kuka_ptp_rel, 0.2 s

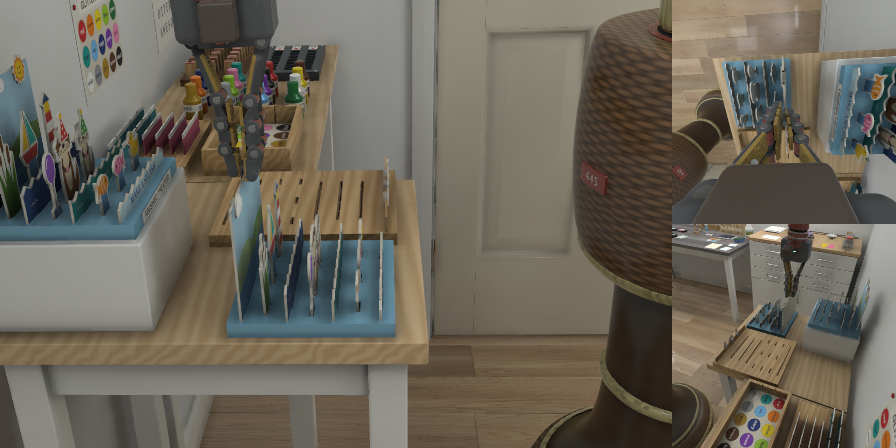R joints -12 33 23 71 1 54 -60, 699 148 957, -3 0 -100, 95 -31 -3, 6. Torso joints 250. Camera 808 943 1261, -22 -87 -43, -96 26 -4

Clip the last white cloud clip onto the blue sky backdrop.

PTP_REL {A1 0.11, A2 0.27, A3 -0.06, A4 -0.23, A5 0.00, A6 0.03, A7 -0.11}
GRIP(0.3)
